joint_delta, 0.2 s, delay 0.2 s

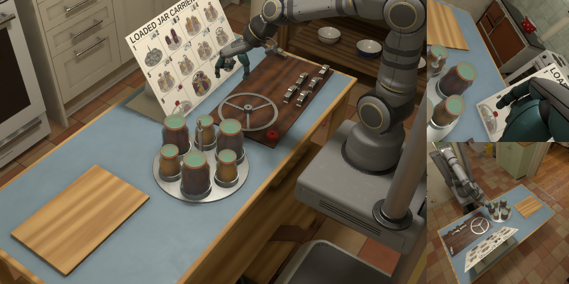R joints 15 -6 16 122 34 35 -51, 449 74 1027, 0 1 -100, 87 49 1, 40, tips 12 4 104, 13 75 106, 5 36 62. Torso joints 536. Base. Camera -148 986 1816, 42 -59 -69, -81 -59 0

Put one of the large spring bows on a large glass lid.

R579473364537553562340499t500500500i500500500m500500499
